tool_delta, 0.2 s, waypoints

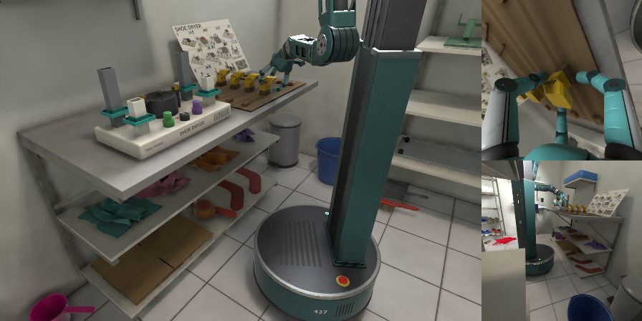R 113 337 1224, -40 83 39, -22 33 -92, 55, tips 0 -36 152, 31 18 152, -31 18 152. Base. Camera 1199, -1 50 86, 100 2 0

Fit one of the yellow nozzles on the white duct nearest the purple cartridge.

R500500500500500500498t500502500i498499500m502498500 B500500500
